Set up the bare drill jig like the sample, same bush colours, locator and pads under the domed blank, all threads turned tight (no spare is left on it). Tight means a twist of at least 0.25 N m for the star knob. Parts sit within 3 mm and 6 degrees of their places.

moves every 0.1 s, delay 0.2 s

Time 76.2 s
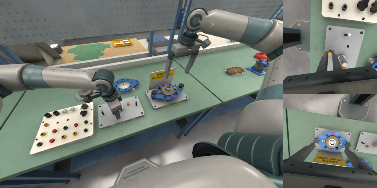C548 R552584367500600500406500467128e627529330 L464623319500600500444500583017e381543304

hold
L499503499
L499507499
L499513498
L499516498
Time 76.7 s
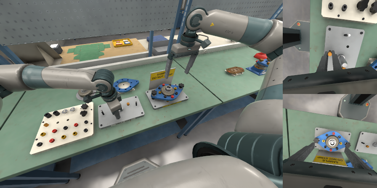C548 R552584367500600500406500467128e627529330 L464623320500600500444500583017e381543304

L500515498
L498511498
hold
hold
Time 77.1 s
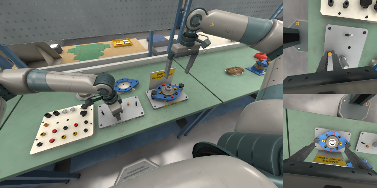C548 R552584367500600500406500467128e627529330 L464628320500600501444500583017e381547304

hold
L499499499500500500500
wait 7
L499499499500500500512
hold
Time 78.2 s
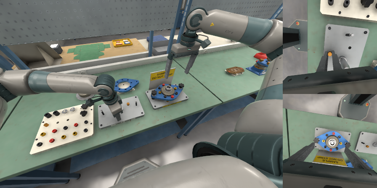C548 R551584367500600500406500467128e627529330 L464629320501600500444500583017e381548304

hold
L500493498
L499482498500500501504
L490472497
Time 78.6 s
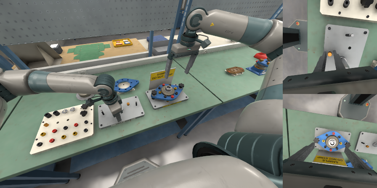C548 R552584367500600500406500467128e627529330 L464629320501600500444500583029e381548304

L478467496
L461469494
L448474492
L438482492
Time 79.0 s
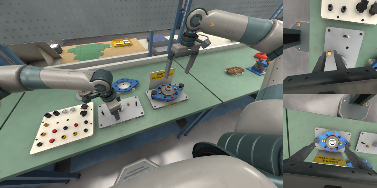C548 R551584367500600500406500467128e627529330 L460620319500600500444500583033e376541299

L433490491
L432496491e453500447
L432500491e455502444
L432503491e459504443
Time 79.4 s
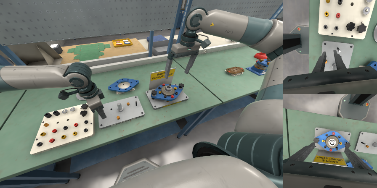C548 R552584367500600500406500467128e627529330 L440615317500600500444500583033e359539283

L431504491e464506443
L431505491
L431505491
L432504492
